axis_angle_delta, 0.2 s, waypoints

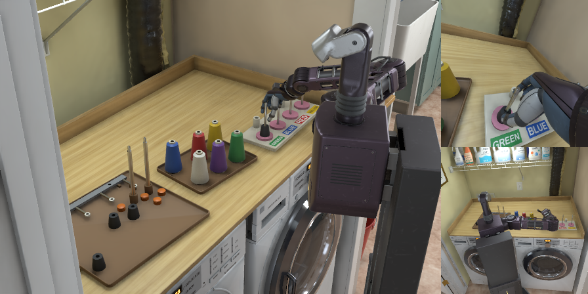R 291 -556 104, 34 17 -93, 48 -88 1, 30, tips 12 10 104, 13 68 105, 6 37 62, -8 34 55, -18 33 49. Base. Camera 107 1213 1054, 16 -84 -52, -98 -19 0

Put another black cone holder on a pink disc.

position: 0.2 0.3 4.3; rotation: 0.05 -0.05 1.00 1.0; thumb: 0.0 0.0 0.0; index: 0.0 0.1 -0.1; middle: 0.0 0.0 0.0; ring: 0.0 -0.1 0.0; little: 0.1 0.0 0.1
base: 0.0 0.0 0.0
